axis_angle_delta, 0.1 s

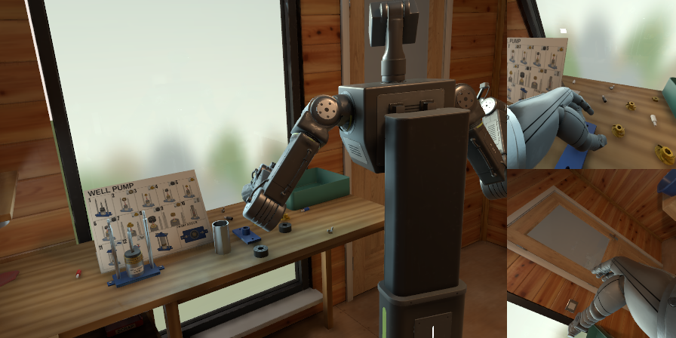R 399 -433 461, 75 65 12, 66 -74 -16, 81, tips 13 -10 103, 18 89 104, 3 90 105, -11 90 102, -24 88 86. L 435 350 156, 52 -34 -78, -55 -83 0, 25, tips 13 -13 105, 13 -65 105, 5 -37 62, -9 -34 56, -18 -33 50. Base. Camera -973 601 656, 95 -17 -26, -20 -98 -8

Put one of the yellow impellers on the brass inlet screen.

right position: 0.0 0.0 0.0; rotation: -0.15 -0.89 0.42 0.1
left position: 3.7 -5.5 -3.0; rotation: -0.03 -0.05 -1.00 8.0; thumb: 0.0 0.0 0.0; index: 0.0 0.1 0.0; middle: 0.0 0.0 0.0; ring: 0.0 0.0 -0.1; little: 0.0 0.0 0.0
base: 0.0 0.0 0.0
